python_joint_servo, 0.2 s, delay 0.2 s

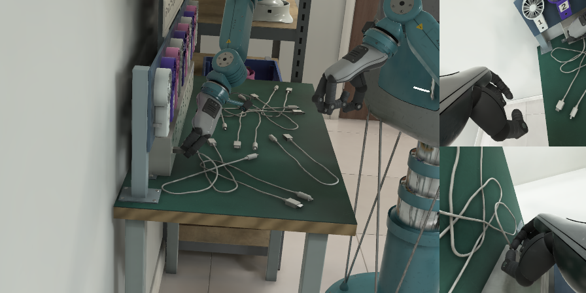R joints 91 28 -126 80 18 -22 46, 619 -154 37, 45 -26 -85, 49 87 0, 0, tips 19 37 105, 19 55 107, 7 44 72. L joints 51 31 -46 132 27 -111 59, 445 138 211, 0 0 -100, -100 0 0, 13, tips 18 -27 106, 17 -67 107, 6 -43 75. Torso joints 290. Base. Camera 1181 1011 605, -45 -80 -39, -88 46 6
right.servo_j([1.591, 0.482, -2.201, 1.404, 0.316, -0.386, 0.801])
right.gripper.move(0.000)
right.move_thumb(0.019, 0.037, 0.105)
right.move_index(0.019, 0.055, 0.107)
right.move_middle(0.007, 0.044, 0.072)
left.servo_j([0.892, 0.540, -0.806, 2.312, 0.479, -1.937, 1.037])
left.gripper.move(0.013)
left.move_thumb(0.018, -0.027, 0.106)
left.move_index(0.017, -0.067, 0.107)
left.move_middle(0.006, -0.043, 0.075)
torso.move(0.290)
base.move(0.000, 0.000, 0.000)

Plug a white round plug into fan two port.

right.servo_j([1.594, 0.486, -2.197, 1.419, 0.316, -0.405, 0.802])
right.gripper.move(0.014)
right.move_thumb(0.017, 0.026, 0.107)
right.move_index(0.017, 0.069, 0.108)
right.move_middle(0.007, 0.044, 0.074)
left.move_thumb(0.017, -0.027, 0.106)
left.move_middle(0.006, -0.044, 0.074)
